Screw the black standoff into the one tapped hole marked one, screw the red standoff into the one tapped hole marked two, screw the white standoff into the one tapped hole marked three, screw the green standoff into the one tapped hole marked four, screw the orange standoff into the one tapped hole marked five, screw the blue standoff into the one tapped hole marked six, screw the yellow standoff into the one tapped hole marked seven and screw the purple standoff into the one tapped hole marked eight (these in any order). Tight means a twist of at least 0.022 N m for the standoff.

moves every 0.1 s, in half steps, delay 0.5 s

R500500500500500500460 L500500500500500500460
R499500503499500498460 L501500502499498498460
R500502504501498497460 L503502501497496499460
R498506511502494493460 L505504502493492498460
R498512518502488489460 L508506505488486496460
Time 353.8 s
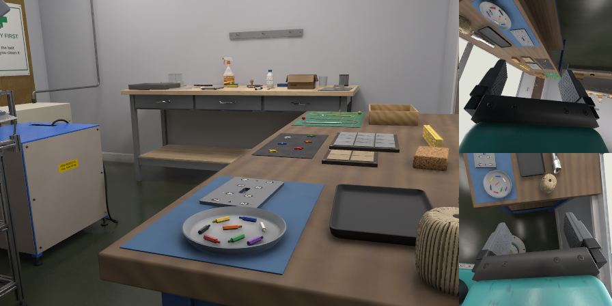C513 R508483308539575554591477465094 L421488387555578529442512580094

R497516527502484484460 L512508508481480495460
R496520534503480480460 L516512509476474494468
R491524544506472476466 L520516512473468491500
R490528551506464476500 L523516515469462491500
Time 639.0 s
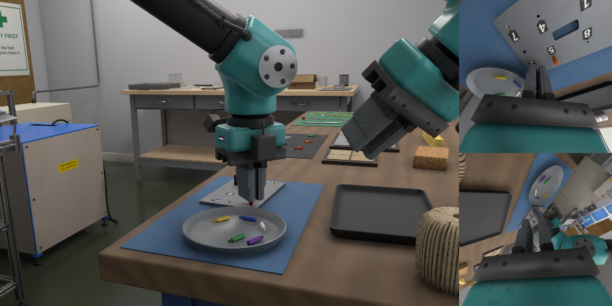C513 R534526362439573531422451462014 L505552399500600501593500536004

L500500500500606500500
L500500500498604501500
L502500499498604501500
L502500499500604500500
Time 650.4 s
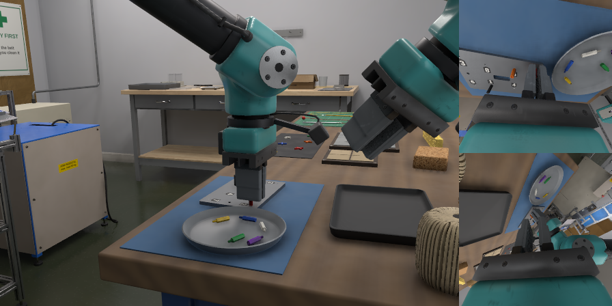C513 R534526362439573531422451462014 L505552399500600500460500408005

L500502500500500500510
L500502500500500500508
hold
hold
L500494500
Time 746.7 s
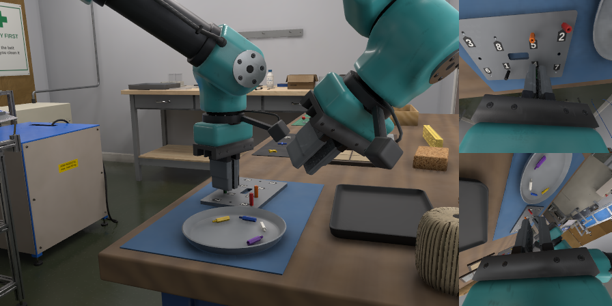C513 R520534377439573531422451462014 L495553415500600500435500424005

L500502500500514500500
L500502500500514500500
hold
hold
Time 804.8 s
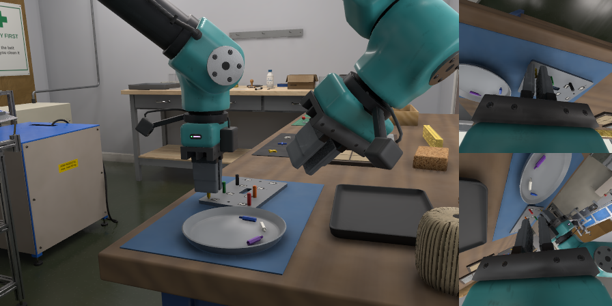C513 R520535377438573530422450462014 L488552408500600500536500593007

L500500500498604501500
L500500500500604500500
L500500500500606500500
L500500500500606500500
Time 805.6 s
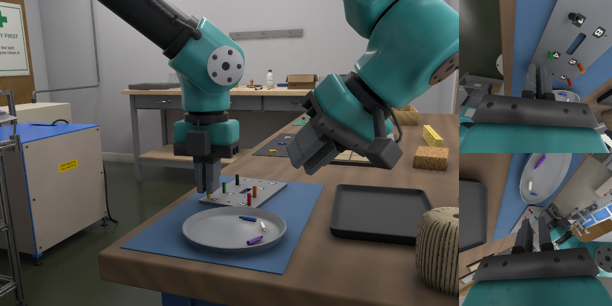C513 R520535377438573530422450462014 L488552408500600500596500472005

L500500500500606500500
L500500500500606500500
L500500500500604500500
L500500500500604500500
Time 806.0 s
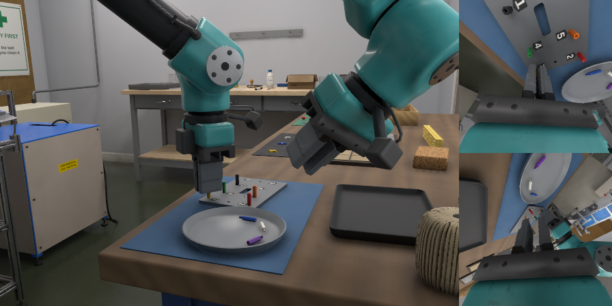C513 R520535377438573530422450462014 L488552408500600500546500411005

L500500500500604500500
L500500500500606500500
L500500500500606500500
L500500500500604500500
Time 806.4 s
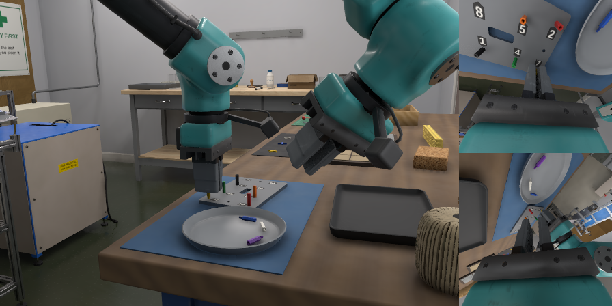C513 R520535377438573530422450462014 L488552408500600500459500409005

L500500500500604500500
L500500500500604500500
L500500500500606500500
L500500500500592500500
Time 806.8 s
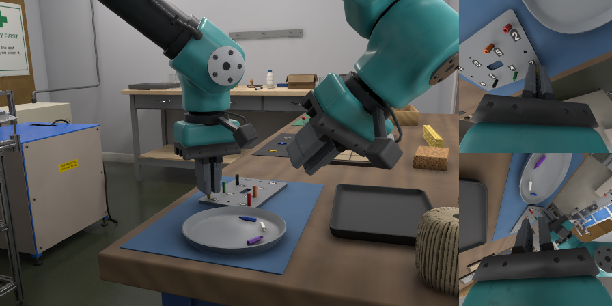C513 R520535377438573530422450462014 L488552408500600500406500466005

L500500500498570501500
L500500500498544501500
L501500502499518498500
hold
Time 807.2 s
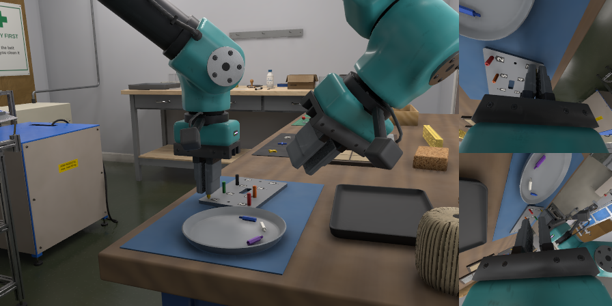C513 R520535377438573530422450462014 L488552408500600500406499534005

L500500500500500500500
hold
L500500500500492500510
L500500500500472500508
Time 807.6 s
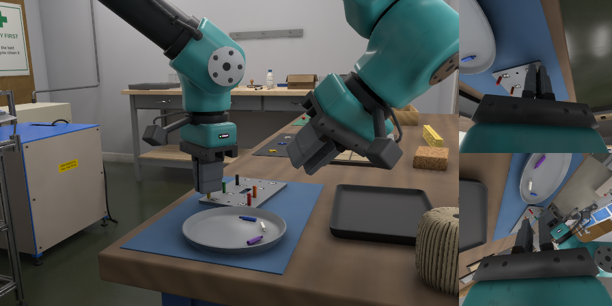C513 R520535377438573530422450462014 L488552408499600500445499584005

L500500500500448500500
L500500500500420500500
L500500500500402500500
L500500500500396500500
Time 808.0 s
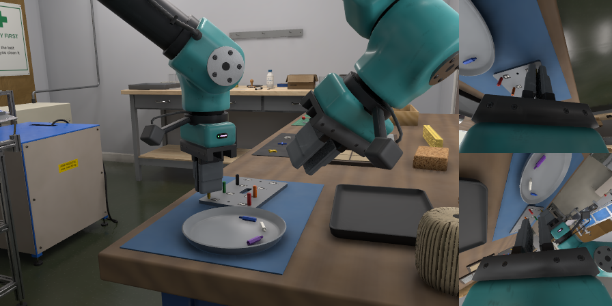C513 R520535377438573530422450462014 L488552408500600500446500584005

L500500500501396502500
L500500500501396502500
L500502500502394499500
L500500500502394499500
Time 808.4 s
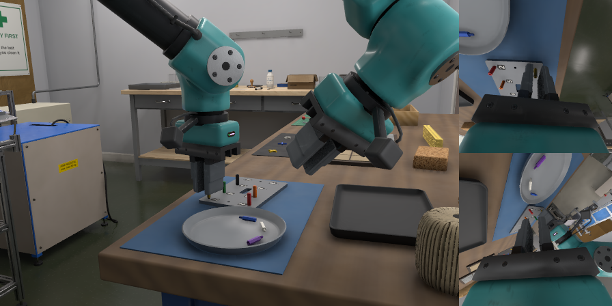C513 R520535377438573530422450462014 L488552408500600500419500558013

L500500500500394500500
L500500500500396500500
L500500500500396500500
L500500500500396500500
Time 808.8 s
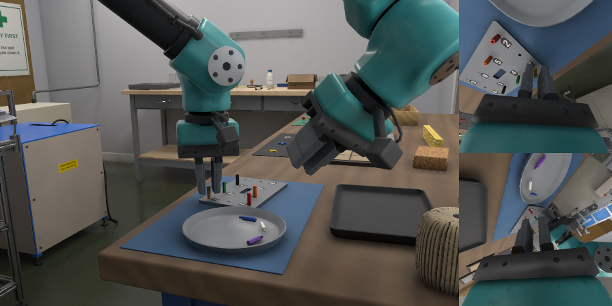C513 R520535377438573530422450462014 L488552408500600500401500483013

L500500500500396500500
L500500500500396500500
L500500500500394500500
L500500500500396500500
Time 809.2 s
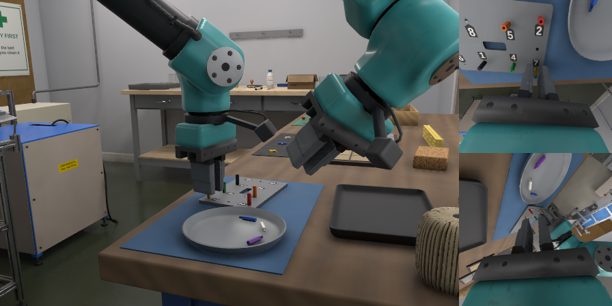C513 R520535377438573530422450462014 L488552408500600500452500412013

L500500500500396500500
L500500500500396500500
L500500500500394500500
L500500500500396500500
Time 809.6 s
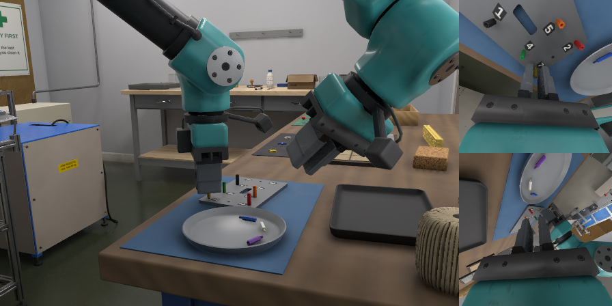C513 R520535377438573530422450462014 L488552408500600500529500404013

L500500500501396502500
L500500500501394502500
L500500500502396499500
L500500500502396499500
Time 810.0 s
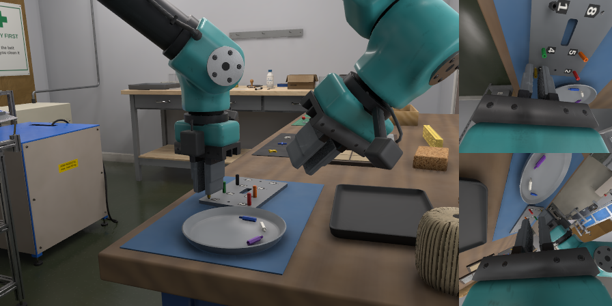C513 R520535377438573530422450462014 L488552408500600500589500455013

L500500500500394500500
L500500500500396500500
L500500500502396499500
L500500500502400499500
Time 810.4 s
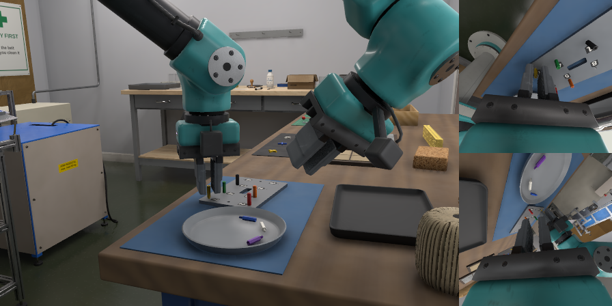C513 R520535377438573530422450462014 L488552408499600500595501531013

L500500500500422500500
L500500500500452500496
L500500500500496500500
L500500500500536500497
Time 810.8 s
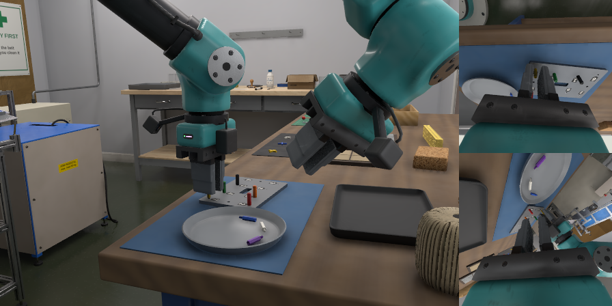C513 R520535377438573530422450462014 L488552408500600500553500585013

L500500500500572500500
L500500500500596500500
L500500500500602500500
L500500500498604501500
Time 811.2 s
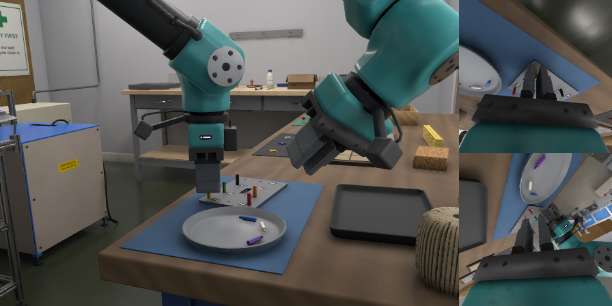C513 R520535377438573530422450462014 L488552408500600500497500600007

L500500500498604501500
L500500500500604500500
L500500500500604500500
L500500500498606501500
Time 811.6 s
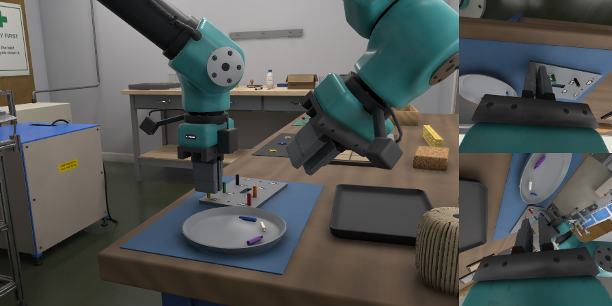C513 R520535377438573530422450462014 L488552408500600501544499590005

L500500500498604501500
L500500500500606500500
L500500500500606500500
L500500500500606500500
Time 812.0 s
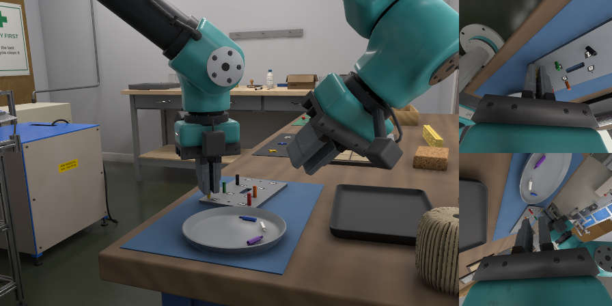C513 R520535377438573530422450462014 L488552408500600501595500532005

L500500500500606500500
L500500500500604500500
L500500500500604500500
L500500500500604500500
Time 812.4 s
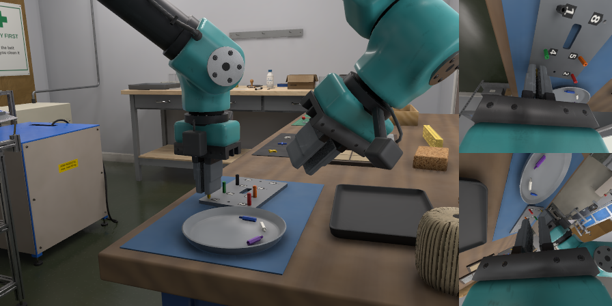C513 R520535377438573530422450462014 L488552408500600500589500455005

L500500500500604500500
L500500500500604500500
L500500500500604500500
L500500500500606500500
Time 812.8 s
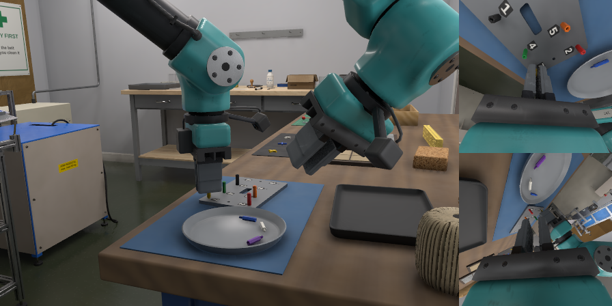C513 R520535377438573530422450462014 L488552408500600500520500402005

L500500500500606500500
L500500500500604500500
L500500500500604500500
L500500500500604500500
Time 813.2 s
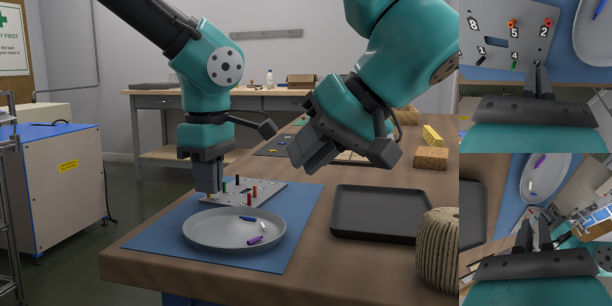C513 R520535377438573530422450462014 L488552408500600500452500412005

L500500500500606500500
L500500500500606500500
L500500500500604500500
L500500500500586500500
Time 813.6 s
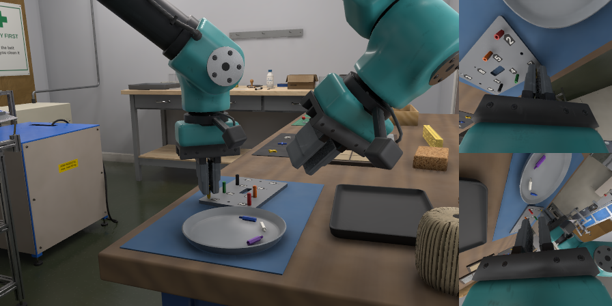C513 R520535377438573530422450462014 L488552408500600500402500483005

L500500500500560500500
L500500500500532500500
L500500500500512500500
hold
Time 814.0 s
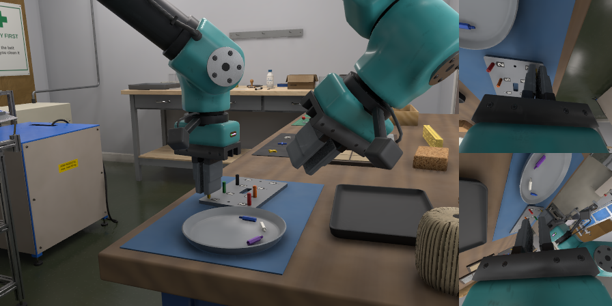C513 R520535377438573530422450462014 L488552408500600500418500558005

hold
L500500500500480500510
L500500500500456500508
L500500500500430500500
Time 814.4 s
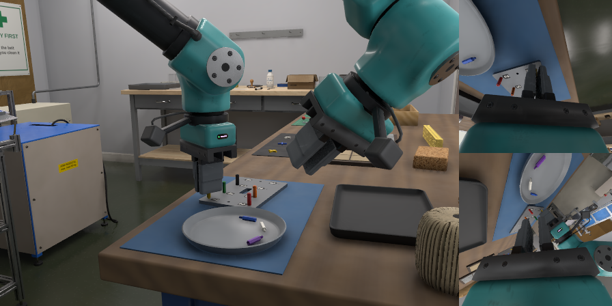C513 R520535377438573530422450462014 L488552408500600501446499584005

L500500500500408500500
L500500500500396500500
L500500500500396500500
L500502500500396500500
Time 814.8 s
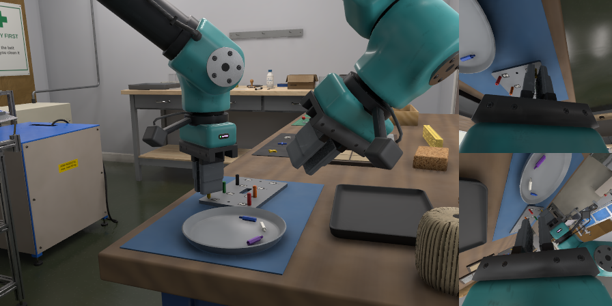C513 R520535377438573530422450462014 L488552408500600501442499581007

L500500500500394500500
L500500500500396500500
L500500500503394501500
L500500500501396502500
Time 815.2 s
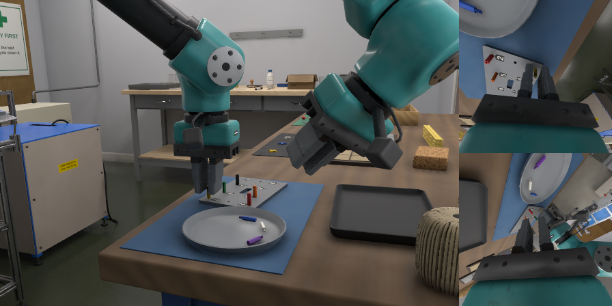C513 R520535377438573530422450462014 L488552408500600500402500521013

L500500500500394500500
L500500500500396500500
L500500500502394499500
L500500500502396499500
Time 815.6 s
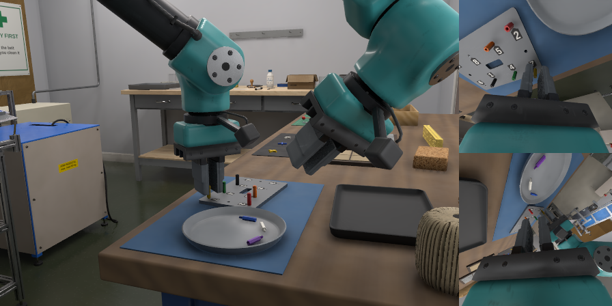C513 R520535377438573530422450462014 L488552408500600500417500445013

L500500500500394500500
L500500500500394500500
L500500500500394500500
L500500500500396500500
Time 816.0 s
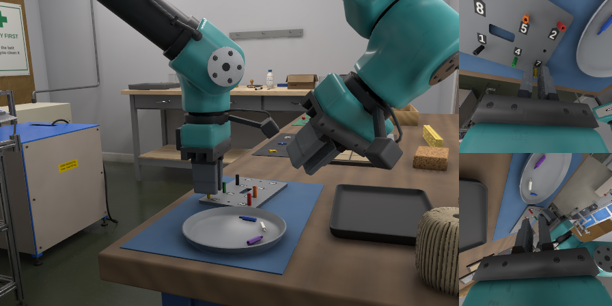C513 R520535377438573530422450462014 L488552408500600500481500402013

L500500500500396500500
L500500500500396500500
L500500500500396500500
L500500500500396500500
